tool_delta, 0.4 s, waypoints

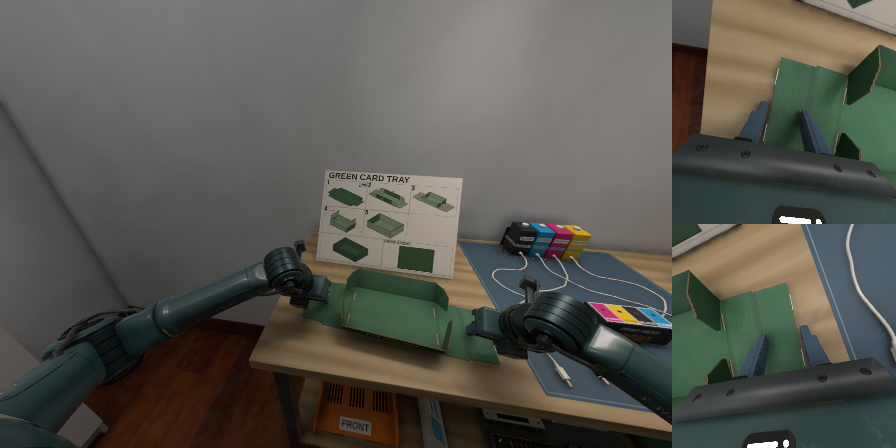R 324 446 316, 7 86 51, 96 8 -28, 44. L -53 446 421, 21 86 47, 96 -9 -27, 45. Base. Camera 463, 0 48 88, 100 0 0

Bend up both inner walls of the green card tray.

R510486483507500503499 L510515483493500496499 B500500500
